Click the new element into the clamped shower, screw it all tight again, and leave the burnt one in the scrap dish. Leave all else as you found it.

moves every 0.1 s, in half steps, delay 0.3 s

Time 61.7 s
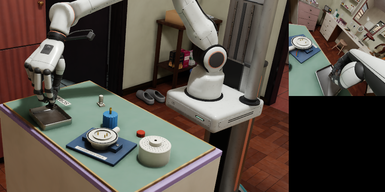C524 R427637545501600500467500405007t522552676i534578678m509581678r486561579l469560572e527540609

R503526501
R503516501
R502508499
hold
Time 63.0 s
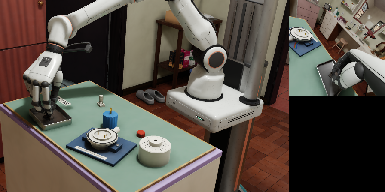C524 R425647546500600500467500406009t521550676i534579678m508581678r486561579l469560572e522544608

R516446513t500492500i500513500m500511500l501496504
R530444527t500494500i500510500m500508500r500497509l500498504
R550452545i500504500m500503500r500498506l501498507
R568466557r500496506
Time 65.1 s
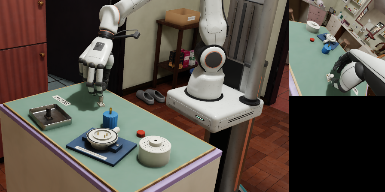C524 R466642582500600500468500405029t521542676i534592678m508592678r486557594l470555585e560525624

hold
R502500499
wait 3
R506510500i500499500
R511520500500502500500t500504499i499498499m500498499r500500498l500500499
R509526501t500501500i500499500m501500500r499500500l501500500
R505524502500502500500t500504500i500498500m500498500r500500499l500500499
R503520501t501506498i500497499m500497499r500500496l500501497
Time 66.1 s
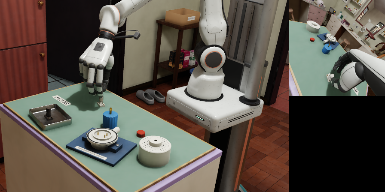C524 R467643581500600500468500405029t521542676i534592678m508592678r486557594l470555585e560525624

R500512500t500500501i500499500m500499500r500500501l500500501
Rt500500501i500499500m500499500r500500501l500500501
Rt499496501i500502501m500501501r500500503l501500502
Rt500498500
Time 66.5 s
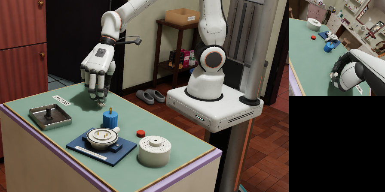C524 R468648582500600500466500406022t522546676i534589677m509590677r486557592l470556583e559525624

hold
Rt500503500i500498500m500498500
R498500501t500505500i500495500m500495500
hold
Rt500504500i500495500m500495500
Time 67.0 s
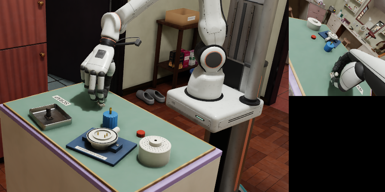C524 R468649582500600500466500406025t521543676i534590678m509590678r486557594l470556584e558525624

R501498502t500503500i500495500m500495500
Rt500503500i500495500m500495500
Rt500504500i500495500m500495500
R500498500t500499500i500495500m500501500
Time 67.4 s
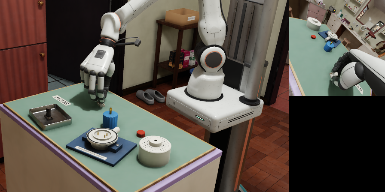C524 R468649582500600500466500406016t522548676i534585678m509585678r486557594l470556584e558525624

Rt500501499i500499499m500499499
Rt500506498i499498499m500497498r500501499l500500499
R502496499500502500500t501511497i499498498m500495498r500500496l500500496
R503480497500508500500t501508498i499497499m500496499r500500496l501500496
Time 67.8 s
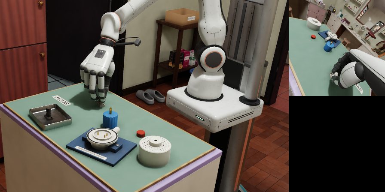C524 R468649582500600500466500406010t522549677i534579679m509581679r486557594l470556584e558525624

R503460490500514500500t500508498i499496499r500500496l501501496
R505438474500524500500m500495498r500500496l501501496
R506422457500532500500t500509498r500500496
R508424445500534500500t501510497i499495498m500494497r500501496l500501497
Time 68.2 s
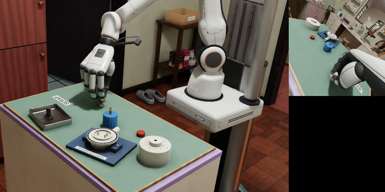C524 R468647581500600500464500407008t522551676i534580678m509581678r486557591l470556581e560525624

R508438441501532502500t501511497r500501496l500501497
R509458436500530500500r500501496l500501497
R510478434500526500500t500511497r499501496l500501497
R509488432500526500500
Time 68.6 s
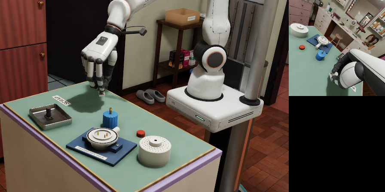C524 R469632573500600500444500417008t522551676i533579678m509580678r486557586l470557577e573524625

R508490434498524501500r499502498l500501498
R509494436498524501500
R509498436498524501500
R508498434498524501500r500502499
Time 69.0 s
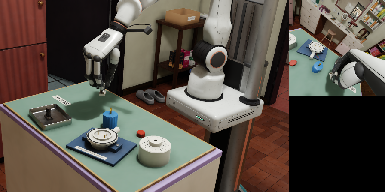C524 R471626560500600501430501429007t522551676i534579678m509580678r486558581l469559574e577524626

R508498434498522501500
R509498432498524501500
R510500427498526501500
R510502418501530502500
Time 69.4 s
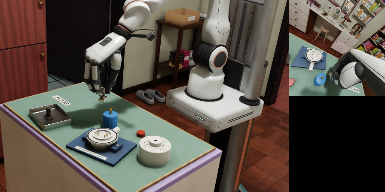C524 R473625544500600500417501445007t522551676i534579678m509580678r486560580l469559572e574524624

R510508412501532502500
R511514405498534501500
R510518412498534501500
R507522432500528500500
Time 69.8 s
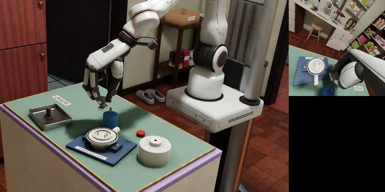C524 R475626527500600500407500463007t522551676i534579678m509580678r486561580l469559572e567525616

R507524458500520500500
R505522485498512501500
R500512500498516501500
R499504503498534501500
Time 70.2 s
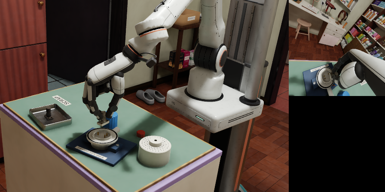C524 R477630508500600501401500486007t522551676i534579678m509580678r486561580l469559572e560529600

R500500500500556500500
R501500502500572500500
R500498500500582500500
R500498500502586499500
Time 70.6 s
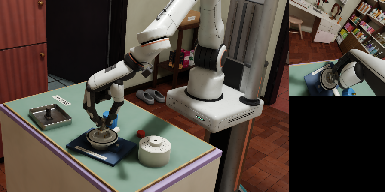C524 R478633506500600500400500504007t522551676i534579678m509580678r486561580l469559572e558531594

R498500501504586499500
R499502503502584499500
R501502502501578497500
R501500502501562497500
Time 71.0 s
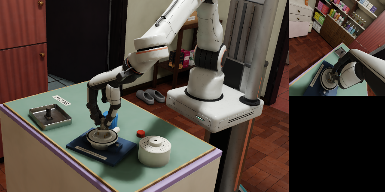C524 R478633505499600499420500560007t522551676i534579678m509580678r486561580l469559572e552540579

R499500503501542497500
R500500504499524498500
R500500504499510498500
hold
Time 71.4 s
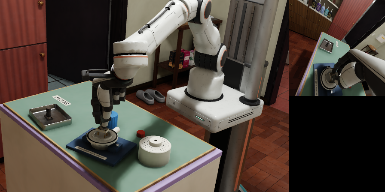C524 R477633505499600500465500594007t522551676i534579678m509580678r486561580l469559572e543555566

hold
hold
hold
hold
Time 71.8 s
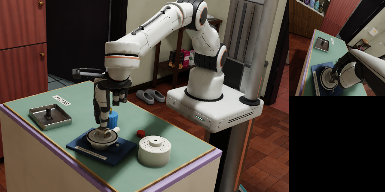C524 R478633505500600500476500597007t522551676i534579678m509580678r486561580l469559572e541558564

hold
hold
R500496504500502500500
hold
R500498504
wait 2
R501500502500494500500
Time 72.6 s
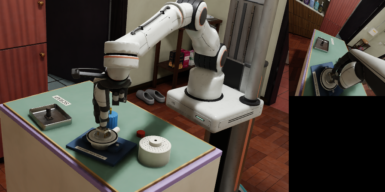C524 R477633505500600500477500597007t522551676i534579678m509580678r486561580l469559572e541559564

R501502502501490497500t499513496m499492497
R501502504501488497500t500514495i499494498
R500504504502490499500
R499502503500494500500m499492496
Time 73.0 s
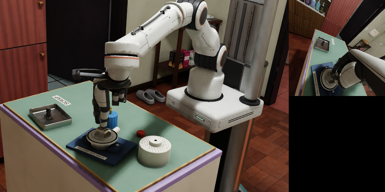C524 R477634505500600500474500596007t522551676i534579678m509580678r486561580l469559572e541558564

R501502502500498500500
R501504504
R501506504
R499506503
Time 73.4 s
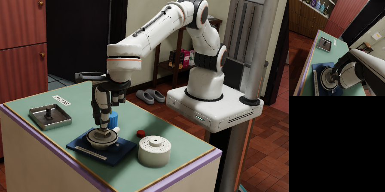C524 R477635505501600501468499595007t522552676i534579678m509580678r486561580l469559572e542557564

R499506503
R501506502
R501504504
R501502502
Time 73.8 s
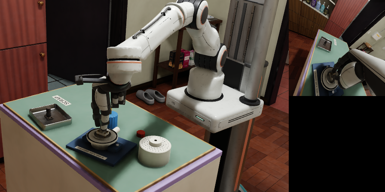C524 R477636505501600501468499595006t522552676i534579678m508580678r486561580l469559572e542558564

R501500502
hold
hold
R499500503t499516495i498493498m500491496
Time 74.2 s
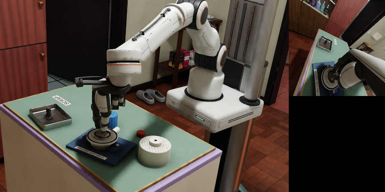C524 R477637505501600501468499595006t522552676i534579678m508580678r486561580l469559572e542558564

R499502503t500524492i498489496m500487494
R501506504t501525491
R501510504i498489496m499486494
R501514502m499486493
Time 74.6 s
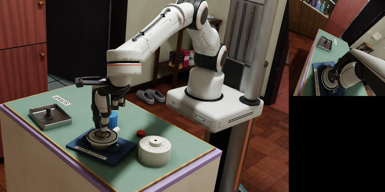C524 R477638505501600501468499595006t522552676i534579678m509580678r486561580l469559572e542558564

R501518502
R501522504
R501524504t502526490i497488495m499487494
R499526503
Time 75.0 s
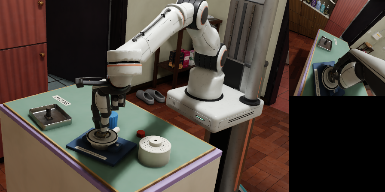C524 R477638505501600501468499595005t522553676i534578678m509580677r486561580l469559572e542558564

hold
hold
R501514504t502523492i497490496m499488495
R501506504t502521493i497491497m499489496
R501500502t502519493m500490496
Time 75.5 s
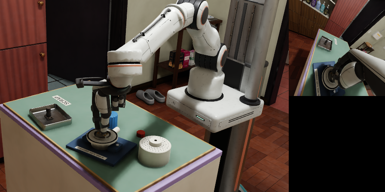C524 R477638505500600501468499595005t522553676i534577677m509580677r486561580l469559572e542558564

R501496504t502519494i498491497
R500496504t501518494m500490496
R500494504t501515495i498493497m499492496
Rt500512496i499495498m499493497
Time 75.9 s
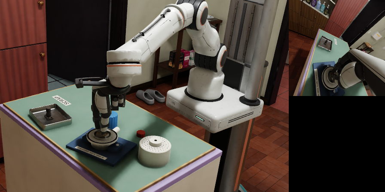C524 R477638505501600502468499595006t522553676i533578678m509580678r486561580l469559572e542558564

Ri499494498
Rt501515496
Rt501517495i498493498m500492497
Ri498492497m500491496
Rt501517494
Rt501513496i498494498m500493497
R501494502t500504499i499498500m500498499
R501492502t500499500i500501500m500501500
R501490504t500499500i500501500m500501500
R501486504498498501500t500498500i500502500m500502500
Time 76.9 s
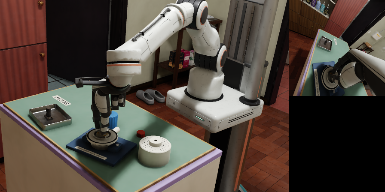C524 R477638505501600501468499595006t522552677i534578678m509580678r486561580l469559572e542558564

R501474504498494501500t500498500i500502500
R500464506500490500500t500495499i500507499m500506499r500499502l500499502
R503462529500482500500t500490499i500512499m500510499r500496505
R505466556500476500500t500486500i500516500m500514500r500497509l501497507
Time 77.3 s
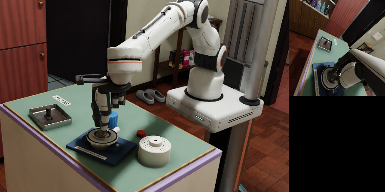C524 R477636505501600501468499595011t522549677i534581679m509582679r486561580l469559572e542557565

R506478579498474501500t500483500i500517500m500516500r500499506l501498504
R508492594498472501500t500485500i500515500m500515500r500500504l501498507
R509504602500472500500m500510500r500500503l501499506
R509510604501472502500
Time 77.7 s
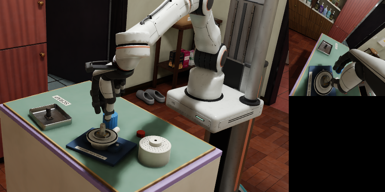C524 R478629511501600501456500590032t522540676i534593678m509593678r486557585l469558575e546547573

R508518589503476501500r500500503
R508520568502480499500r500500503l500500501
R503518540502486499500
R501514514r500500502
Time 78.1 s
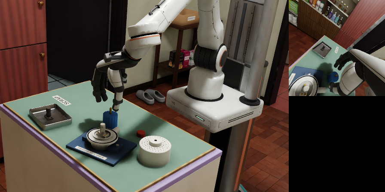C524 R479630532500600499437501578061t522525676i534608678m509608678r486557590l470555583e555532593

R501510502503498501500
hold
R501500502
hold
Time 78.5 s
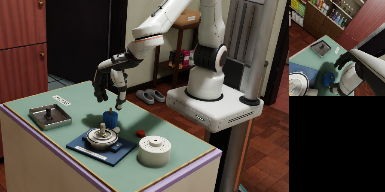C524 R480634542500600500429501570062t522525676i534608678m509608678r486557593l469555584e559529601

hold
R502518499t500502500i500498500m500498500
R503538497t500503500i499499500
R504550499t500508500i499496500m500496499r500500497l501501498
R503548501498500501500t500501500i500499500m500499500r499500500l501500500
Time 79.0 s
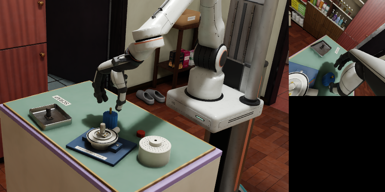C524 R480635542500600500428500570062t522525676i534608678m509608678r486557594l469555584e559529601

R503538501m500501500r500500501
R501522502
Ri500501500l500500501
hold
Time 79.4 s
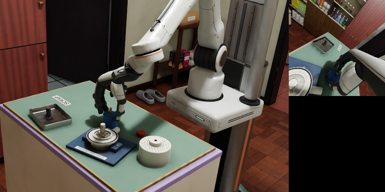C524 R480645541500600500428500570054t522530676i533605678m509605677r486557592l470556583e557531597

R501498502
hold
hold
hold
Rt500504500i500496500m500495500
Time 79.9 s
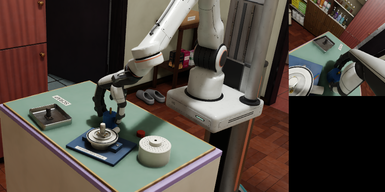C524 R480648541500600500428500570058t522527676i534606678m509606678r486557594l470555585e556531596

hold
Ri500496500m500495500
Rt500503500i500496500m500495500
Ri500496500m500495500
Rt500503500i500496500m500501500
Rt499498500i500496500m500501500
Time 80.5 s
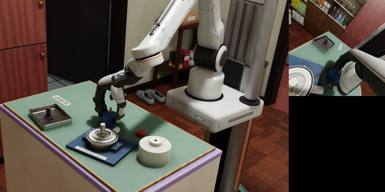C524 R480648541500600500428500570050t522531676i534602678m509601678r486557594l470555585e556531596

Rt499500500i500501500m500499500
Rt500507499i499498499m500494499r500500498l500500498
R501496502500498500500t502516498i499495499m500492498r500500496l501500496
R501480502500494500500t502520496i499492498m499491497r500500496
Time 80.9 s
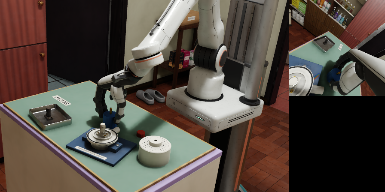C524 R480648541500600500428500570048t522531676i534598678m509601678r486557594l470555585e556531596

R501458502500490500500t502518496i499492498r500500496l501501496
R501436502500482500500t501518496i499490498m500489497r500500496l501501496
R501424497500476500500m500489497r500500496
R499424477500474500500r500501496l500501497
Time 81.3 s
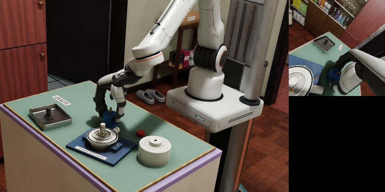C524 R480646541500600500427500568044t522533676i533598678m509599678r486557591l470555581e557531597

R495432450500472500500r499501496l500501497
R493444428500472500500
R491456418500472500500r499501496l500501497
R492466411498470501500
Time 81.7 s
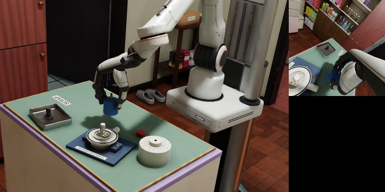C524 R480631538500600500417500555044t522533676i534597678m509598678r486557586l470557577e562527604

R491476409497470499500
R492500417497468499500r500502498l500501499
R494528438496470501500
R496546467496474501500
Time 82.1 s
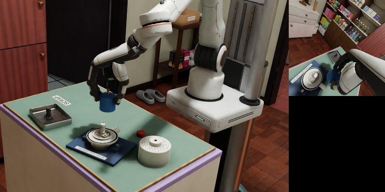C524 R479621523500600501408499538044t522533676i534597678m509598678r486558582l469558574e561529599

R499550492496480500500
R501538504496488500500
R502522506496494501500
R500508504
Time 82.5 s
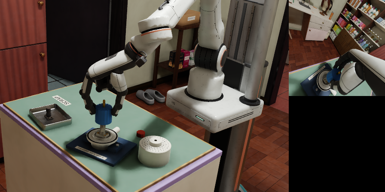C524 R477624506500600501401500516044t522533676i534597678m509598678r486560580l469559572e558532593

hold
hold
R501498504
hold
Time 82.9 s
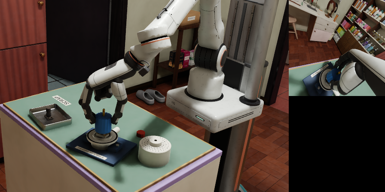C524 R477631506500600500400500507044t522533676i534597678m509598678r486560580l469559572e558532593

hold
R501510502t501522495i499490498m500488496r500501500
R500520500t502526493i498487497m500486495
R500520500t502527493
R501510502500504500500
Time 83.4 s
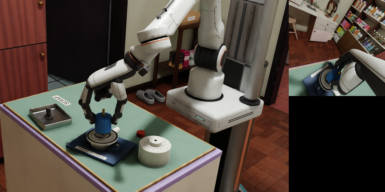C524 R477632506500600500400500507044t522533676i534597678m509598678r486560580l469559572e558531594

R501504504500522500500
R501500504500544500500
R501500504500562500500
R501500502502572499500
